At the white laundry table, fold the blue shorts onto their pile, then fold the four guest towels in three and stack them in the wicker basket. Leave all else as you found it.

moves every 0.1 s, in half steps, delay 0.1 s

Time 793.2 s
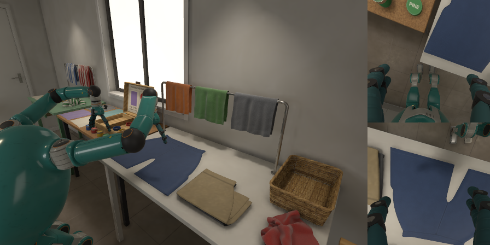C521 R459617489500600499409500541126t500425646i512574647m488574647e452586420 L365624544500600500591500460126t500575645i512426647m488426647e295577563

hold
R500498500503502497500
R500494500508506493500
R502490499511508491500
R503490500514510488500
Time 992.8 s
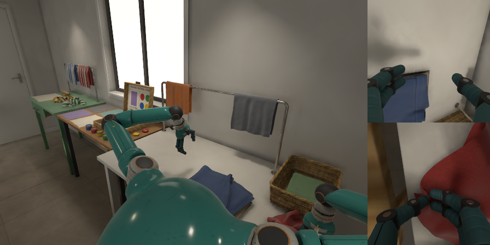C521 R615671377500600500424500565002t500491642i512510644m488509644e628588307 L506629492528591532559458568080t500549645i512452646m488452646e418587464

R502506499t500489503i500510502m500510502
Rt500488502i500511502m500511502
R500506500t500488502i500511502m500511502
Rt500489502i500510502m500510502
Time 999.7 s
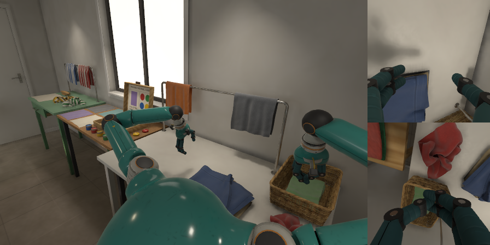C521 R603606389521595524407512536000t500501641i512499643m488501644e621571310 L507629492528591532559458568080t500549645i512452646m488452646e417587464

R495514494492508507500t500492502i500508503m500507502
R496518493492510509500t500483504i500516504m500514503
R495518491491510511500t500485504i500514504m500512503
R494522490489512512500t500481503i500518503m500515502
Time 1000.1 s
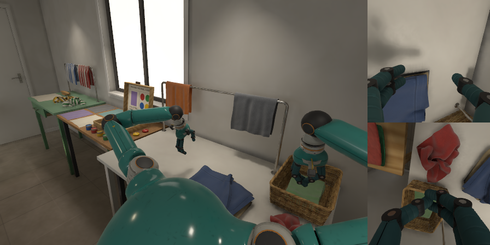C521 R602608388519596519409510540000t500496641i512503644m488506645e622571310 L507629492528591532559458568080t500549645i512452646m488452646e417587464

R491524489488514513500t500492501i500508501m500507501
R492524488488514513500t500490501i500511500m500510500
R492524488488514513500t500496500i500505499m500505499
R492526488488514513500t500491500i500510499m500510499
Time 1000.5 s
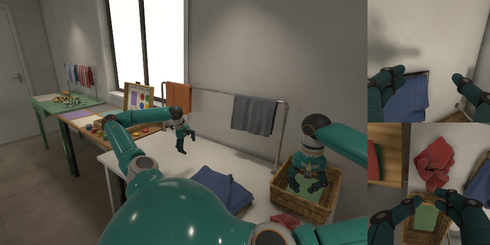C521 R600613385511599509412505548022t500479645i512519648m488519648e622572312 L507629492528591532559458568080t500549645i512452646m488452646e417587464

R492526488488514513500t500496500i500504500m500504500
R492526488488514513500t500490500i500510500m500510500
R492524488488514513500t500495500i500505500m500505500
R492522491488512510500t500491501i500509500m500509500
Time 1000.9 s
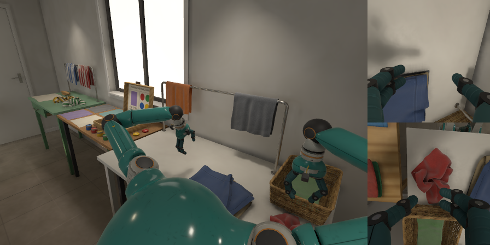C521 R598619382501600499418502557037t500472645i512527647m488526647e623573313 L507629492528591532559458568080t500549645i512452646m488452646e417587464

R493520492489512509500t500497501i500504500m500504500
R495516491492510509500t500493501i500507500m500507500
R496512493494508508500t500496500
R497508497
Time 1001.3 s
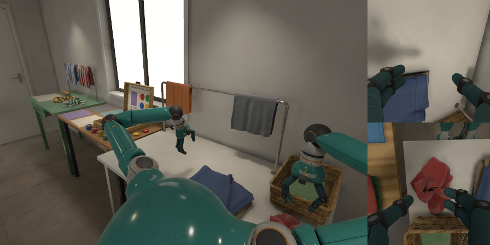C521 R596623380493599491423500564052t500465646i512534647m488534647e624575314 L507629492528591532559458568080t500549645i512452646m488452646e417587464

hold
R500500500
hold
R503502500
R510514499502500499500
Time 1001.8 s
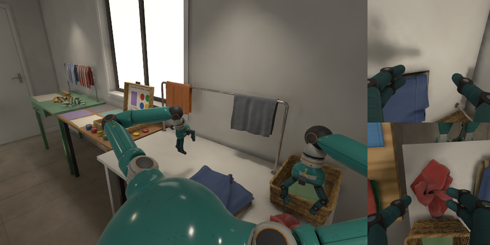C521 R596624379491599490424500565059t500461646i512538647m488537647e624575314 L507629492528591532559458568080t500549645i512452646m488452646e417587464

R516528497503500497500
R522536495505500496500
R525542495505500496500e500510479
R524548498506500495500
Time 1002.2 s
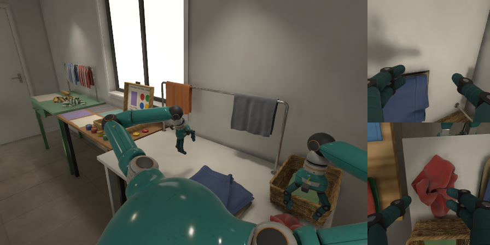C521 R600631378493599492424500565059t500461646i512538647m488537647e625577312 L507629492528591532559458568080t500549645i512452646m488452646e417587464

R524552498508500493500i500499500
R521558497508500493500
R517560498508500493500
R511558498506500495500
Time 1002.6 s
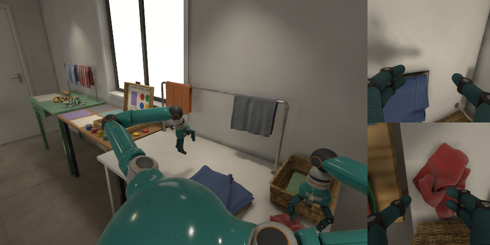C521 R605643378497600497424500565059t500461646i512537647m488537647e625581308 L507629492528591532559458568080t500549645i512452646m488452646e417587464

R509560498505500496500
R506558500
R503556500
R502554499
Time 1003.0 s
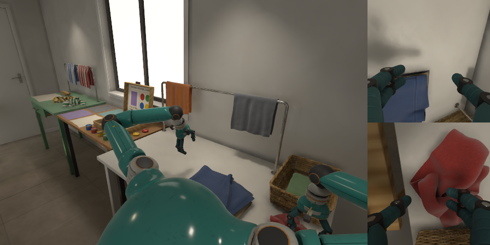C521 R607656378499600500424500565059t500461646i512537647m488537647e627585307 L507629492528591532559458568080t500549645i512452646m488452646e417587464

R502550499e503506510
R501542502
R500532503
R500520500
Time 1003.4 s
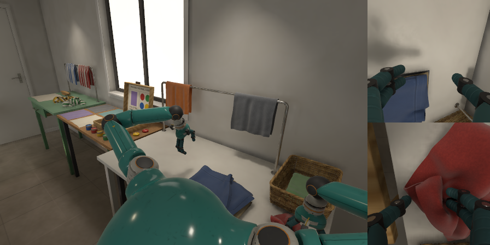C521 R607666378499600500424500565059t500461646i512537647m488537647e628587309 L507629492528591532559458568080t500549645i512452646m488452646e417587464

hold
hold
Rm500499500
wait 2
R500502500
hold
R500502500
hold
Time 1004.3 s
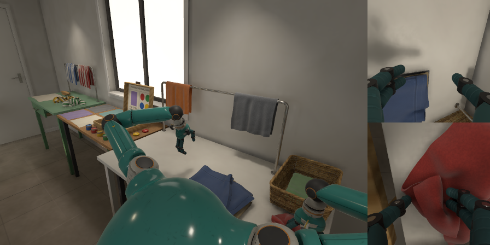C521 R607668378499600500424500566058t500461646i512537647m488537647e628587309 L507629492528591532559458568080t500549645i512452646m488452646e417587464

R500502500t500501500i500499500
Rt500506499i500495499m500495499
R500502500t500517497i500487498m500487498
Rt500527492i500479495m500479495
R500502500t500524493i500481496m500481496
R500502500t500512497i500488498m500488498
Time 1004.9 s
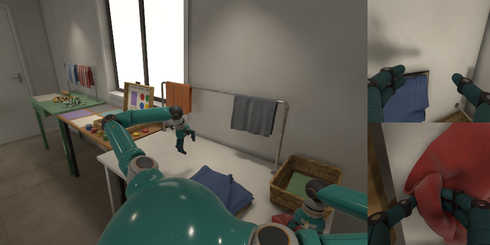C521 R607668378499600500424500565025t500481642i512523644m488523644e628588309 L507629492528591532559458568080t500549645i512452646m488452646e417587464

R500502500t500501502i500496501m500495501
R500504500t500496504m500499502
Rt500496504i500501502m500500502
Rt500497503m500501502
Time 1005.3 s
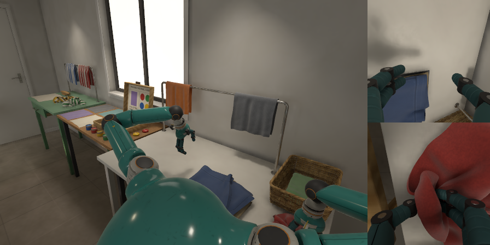C521 R607669378500600500424500565014t500485642i512516644m488516644e628588310 L507629492528591532559458568080t500549645i512452646m488452646e417587464

Rt500498501i500501501
Rt500497501i500502501m500502501
Rt500493501i500507501m500507501
Rt500488501i500512501m500512501
Rt500488501i500512501m500513501
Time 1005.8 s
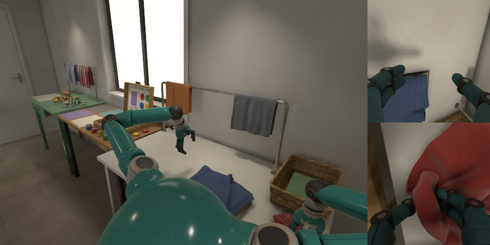C521 R607669378500600500424500565021t500480645i512519646m488517646e628588310 L507629492528591532559458568080t500549645i512452646m488452646e417587464

Ri500511501m500512501
Rt500496500i500508500m500510500
Ri500506500m500508500
R500502500t500501500i500501500m500504500
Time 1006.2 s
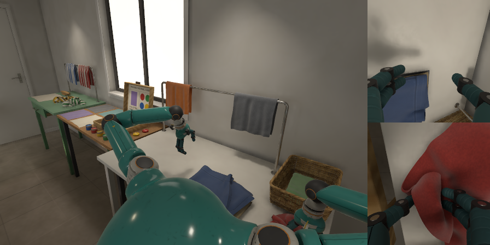C521 R607669378500600500424500566044t500469646i512531647m488530646e628588309 L507629492528591532559458568080t500549645i512452646m488452646e417587464

Rt500506499i500495500m500497500
R500502500t500519495i500485497m500485497
Rt500529489i500476494m500476494
Rt500529487i500476492m500474492
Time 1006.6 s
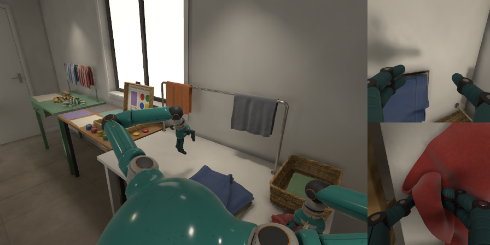C521 R607669378499600500424500566037t500474644i512529646m488529646e628588309 L507629492528591532559458568080t500549645i512452646m488452646e417587464

R500502500t500516494i500485496m500484496
R500502500t500502502i500495500m500493500
R500502500t500496504i500500502m500498501
R500502500t500495504i500502502m500499501
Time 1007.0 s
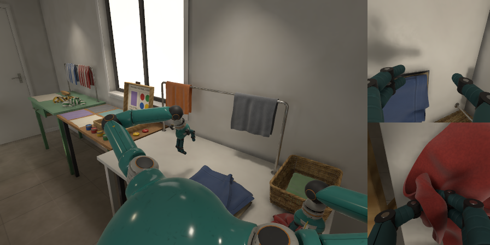C521 R607669378499600500424500565002t500494638i512512642m488514643e628588310 L507629492528591532559458568080t500549645i512452646m488452646e417587464

Rt500495503i500503502m500500501
R500502500t500495503i500503502m500501502
Ri500503502m500502502
Rt500496502
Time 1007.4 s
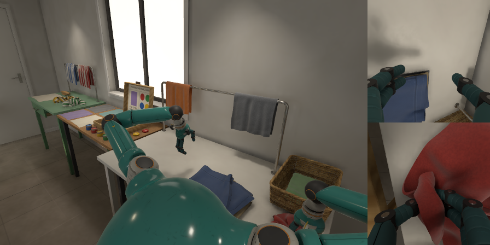C521 R607669378500600500424500566008t500489642i512514645m488513644e628588310 L507629492528591532559458568080t500549645i512452646m488452646e417587464

R500504500t500497502
Rm500502501
R500502500t500497501i500502501m500503501
Rt500494501i500505501m500506501
Rt500490501i500508501m500509501
